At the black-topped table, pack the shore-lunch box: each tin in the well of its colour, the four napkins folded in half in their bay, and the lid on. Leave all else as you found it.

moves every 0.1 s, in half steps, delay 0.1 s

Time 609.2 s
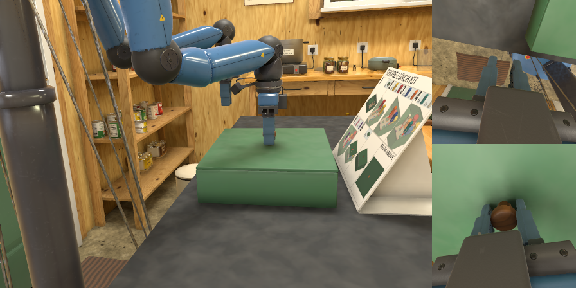C515 R531567482501600500482500402035e470509431 L505553550500600500480500402022e430505525

hold
hold
R498502499499500502540 L500498500500500500540
R498502499499500502540 L500500500500500500540
R498502499498500499540 L500500500500500500540
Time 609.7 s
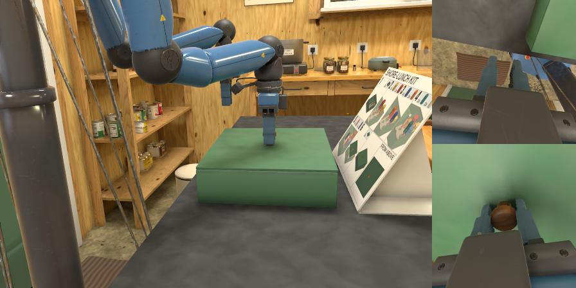C515 R531567482500600500482500402035e470509431 L505552550500600500480500402022e430505525

R498502499498500499540 L498500499500500500540
R500500500500500500540 L498500499500500500540
R500498500500500500531 L500500500500500500540
R500498500
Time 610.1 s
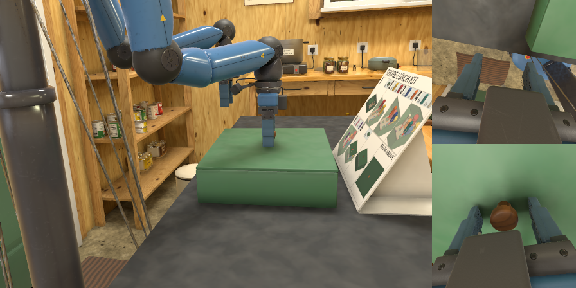C515 R531568482500600500482500402076e469509431 L505553550500600500480500402069e430505525

hold
hold
hold
hold
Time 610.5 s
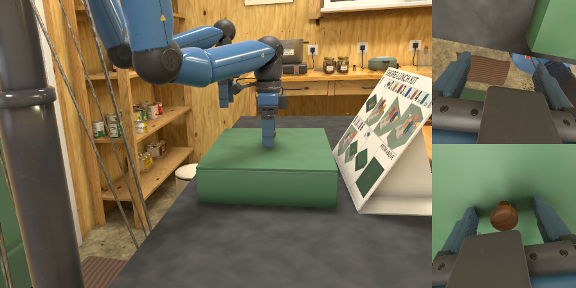C515 R531567482500600500482500402092e470509431 L505553550500600500480500402094e430505525

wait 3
R500498500
R500492500
R500482500
R500468500
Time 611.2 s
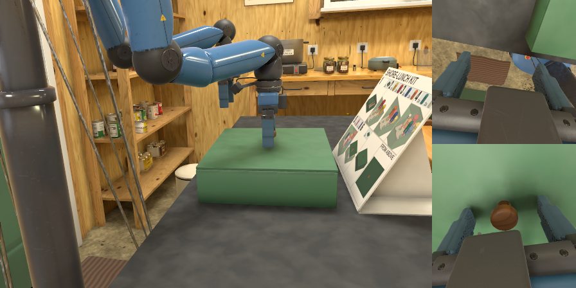C515 R531567482500600500482500402094e470509431 L505553550500600500480500402094e430505525

R500454500
R500442500
R497440501
R491450501
